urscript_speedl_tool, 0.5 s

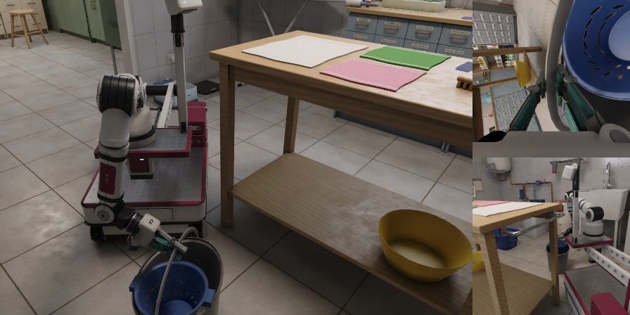R -162 796 803, 84 51 -18, -50 86 10, 14. Camera 1178, 1 50 87, 100 -1 0

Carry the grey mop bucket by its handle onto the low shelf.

speedl(in_tool([0.000, -0.046, -0.029, 0.00, 0.00, 0.00]), a=5)
rq_move(255)
